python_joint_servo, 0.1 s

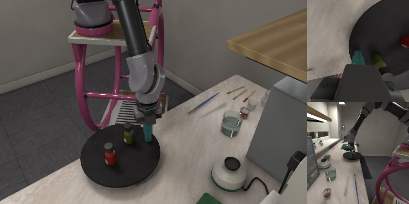R joints -28 57 6 95 -18 34 8, 730 230 53, 0 0 -100, 40 -92 0, 0. Camera 1278 316 656, -77 -10 -63, -12 99 0
arm.servo_j([-0.495, 0.989, 0.101, 1.658, -0.320, 0.586, 0.140])
arm.gripper.move(0.000)

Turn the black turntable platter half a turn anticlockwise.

arm.servo_j([-0.495, 0.988, 0.100, 1.671, -0.317, 0.570, 0.146])
arm.gripper.move(0.001)
